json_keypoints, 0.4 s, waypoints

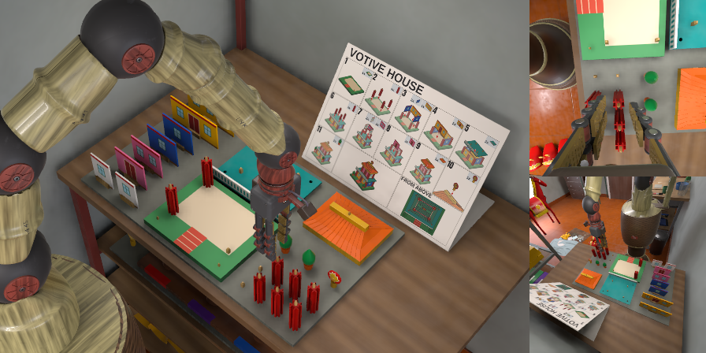R 484 -172 149, 0 1 -100, 100 -7 0, 36. Base. Camera -306 -777 1461, 52 41 -75, 62 -78 0
{"arm": {"points": [483.6, -173.6, 269.1, 455.8, -170.5, 149.2, 511.3, -174.3, 149.1]}, "base": [0.0, 0.0, 0.000]}

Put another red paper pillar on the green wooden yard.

{"arm": {"points": [484.4, -182.9, 252.3, 455.9, -180.4, 132.4, 511.4, -184.2, 132.1]}, "base": [-0.6, -0.4, 0.000]}
